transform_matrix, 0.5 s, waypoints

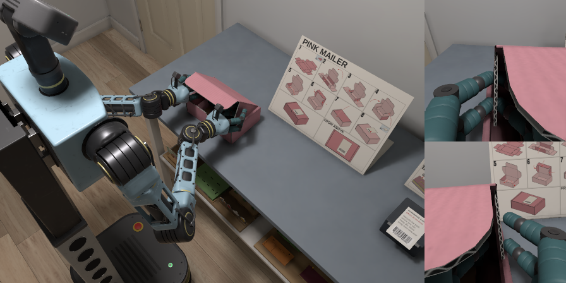R 548 -109 917, 97 0 -22, -1 -100 -4, 18, tips 18 -17 131, 19 17 131, -19 17 131, -19 -16 130. L 540 95 917, 97 6 -23, 7 -100 3, 0, tips 19 6 131, 19 -7 130, -19 -7 130, -19 6 130. Base. Camera -100 -770 1981, 37 47 -80, 75 -66 -4
right matrix: 0.224 -0.005 0.975 0.548 -0.038 -0.999 0.004 -0.109 0.974 -0.038 -0.224 0.917; gripper: 0.018; thumb: 0.018 -0.017 0.131; index: 0.019 0.017 0.131; middle: -0.019 0.017 0.131; ring: -0.019 -0.016 0.130
left matrix: 0.223 0.073 0.972 0.540 0.041 -0.997 0.065 0.095 0.974 0.026 -0.225 0.917; gripper: 0.000; thumb: 0.019 0.006 0.131; index: 0.019 -0.007 0.130; middle: -0.019 -0.007 0.130; ring: -0.019 0.006 0.130
base: 0.000 0.000 0.000

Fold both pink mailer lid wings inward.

right matrix: 0.229 -0.005 0.973 0.515 -0.042 -0.999 0.004 -0.109 0.972 -0.042 -0.229 0.925; gripper: 0.020; thumb: 0.018 -0.018 0.131; index: 0.019 0.019 0.131; middle: -0.019 0.019 0.131; ring: -0.019 -0.018 0.130
left matrix: 0.226 0.072 0.971 0.540 0.049 -0.997 0.062 0.096 0.973 0.034 -0.229 0.918; thumb: 0.019 -0.020 0.114; index: 0.019 0.029 0.102; middle: -0.019 0.028 0.102; ring: -0.019 -0.027 0.105
base: 0.000 0.000 0.001
